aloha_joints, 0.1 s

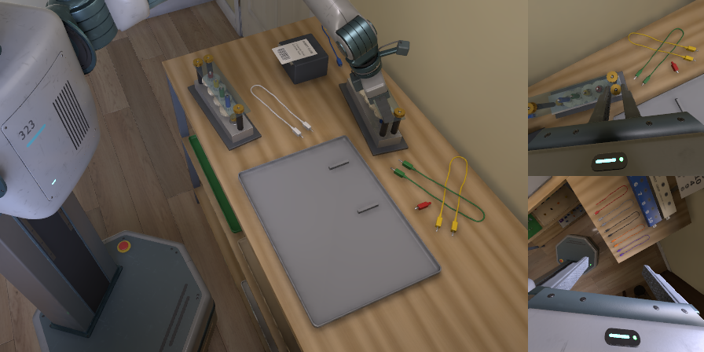R joints 22 131 -9 118 131 -87 15, 332 -501 1228, 0 0 -100, 0 -100 0, 128. L joints 99 57 -114 98 -112 62 70, 701 436 905, 39 15 -91, 35 -94 0, 24. Torso joints 698. Base. Camera 644 -458 1789, -17 57 -80, 97 26 -2
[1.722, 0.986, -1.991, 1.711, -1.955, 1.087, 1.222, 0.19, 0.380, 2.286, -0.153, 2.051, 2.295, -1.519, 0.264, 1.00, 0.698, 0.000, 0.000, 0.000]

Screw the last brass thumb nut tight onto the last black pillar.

[1.721, 0.989, -1.991, 1.714, -1.964, 1.080, 1.220, 0.30, 0.380, 2.285, -0.153, 2.051, 2.295, -1.519, 0.264, 1.00, 0.698, 0.000, 0.000, 0.000]
